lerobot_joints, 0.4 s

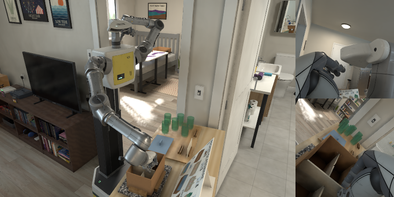R joints 57 47 -50 39 118 -88 -112, 685 -401 119, 11 16 -98, -24 96 13, 0, tips 17 44 133, 18 56 135, 7 48 68, -11 46 60. L joints 54 120 74 139 -43 71 -52, 52 91 679, 36 -80 -48, -88 -11 -47, 104, tips 9 10 133, 25 -112 135, 6 -113 135, -11 -113 131. Torso joints 922. Camera 1196 -1059 904, -57 71 -41, 78 63 0
{"right_j1.pos": 56.9, "right_j2.pos": 47.2, "right_j3.pos": -49.7, "right_j4.pos": 38.8, "right_j5.pos": 118.0, "right_j6.pos": -87.6, "right_j7.pos": -112.3, "right_grip.pos": 0, "right_thumb_x.pos": 17.5, "right_thumb_y.pos": 43.7, "right_thumb_z.pos": 133.4, "right_index_x.pos": 18.4, "right_index_y.pos": 56.1, "right_index_z.pos": 135.1, "right_middle_x.pos": 7.1, "right_middle_y.pos": 48.4, "right_middle_z.pos": 67.8, "right_ring_x.pos": -10.9, "right_ring_y.pos": 46.3, "right_ring_z.pos": 60.1, "left_j1.pos": 53.8, "left_j2.pos": 120.0, "left_j3.pos": 74.1, "left_j4.pos": 138.7, "left_j5.pos": -43.2, "left_j6.pos": 71.4, "left_j7.pos": -52.4, "left_grip.pos": 100, "left_thumb_x.pos": 8.8, "left_thumb_y.pos": 10.0, "left_thumb_z.pos": 133.1, "left_index_x.pos": 24.9, "left_index_y.pos": -112.4, "left_index_z.pos": 134.9, "left_middle_x.pos": 6.5, "left_middle_y.pos": -112.6, "left_middle_z.pos": 135.3, "left_ring_x.pos": -11.4, "left_ring_y.pos": -113.2, "left_ring_z.pos": 131.3, "t1.pos": 922.4}

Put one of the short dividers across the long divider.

{"right_j1.pos": 59.7, "right_j2.pos": 39.8, "right_j3.pos": -47.7, "right_j4.pos": 22.3, "right_j5.pos": 113.6, "right_j6.pos": -90.8, "right_j7.pos": -121.0, "right_grip.pos": 0, "right_thumb_x.pos": 22.5, "right_thumb_y.pos": 71.7, "right_thumb_z.pos": 119.4, "right_index_x.pos": 23.8, "right_index_y.pos": 26.6, "right_index_z.pos": 118.5, "right_middle_x.pos": 7.1, "right_middle_y.pos": 48.4, "right_middle_z.pos": 67.6, "right_ring_x.pos": -10.8, "right_ring_y.pos": 45.5, "right_ring_z.pos": 60.7, "left_j1.pos": 53.9, "left_j2.pos": 120.1, "left_j3.pos": 74.1, "left_j4.pos": 138.8, "left_j5.pos": -43.1, "left_j6.pos": 71.2, "left_j7.pos": -52.3, "left_grip.pos": 100, "left_thumb_x.pos": 8.8, "left_thumb_y.pos": 9.9, "left_thumb_z.pos": 133.1, "left_index_x.pos": 24.9, "left_index_y.pos": -112.5, "left_index_z.pos": 134.8, "left_middle_x.pos": 6.5, "left_middle_y.pos": -112.5, "left_middle_z.pos": 135.3, "left_ring_x.pos": -11.4, "left_ring_y.pos": -113.2, "left_ring_z.pos": 131.3, "t1.pos": 923.1}
